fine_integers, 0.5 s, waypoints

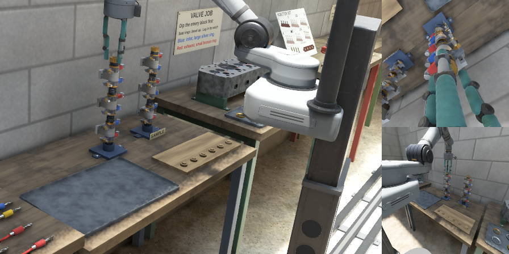R 664 -17 359, 2 0 -100, 6 100 1, 44. Base. Camera -173 1478 812, 31 -87 -37, -92 -38 12
66422,-1748,35857,998,31251,84,4433,0,0,0

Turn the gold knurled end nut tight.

66169,-1521,38164,1054,31253,71,7023,2,8,4
